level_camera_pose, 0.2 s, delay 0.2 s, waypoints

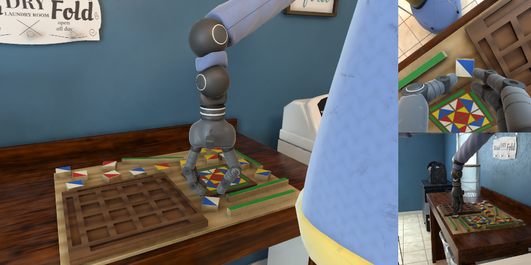R 33 348 677, 0 100 0, -99 0 17, 27, tips 0 -26 176, 15 24 178, -15 24 178. Base. Camera 1310, 0 29 96, 100 -1 0
R508587419500600500401500517027t500500500i500500500m500500500 B500500500

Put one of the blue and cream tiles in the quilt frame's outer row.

R507588416500600499401500516027t500499500 B500501500
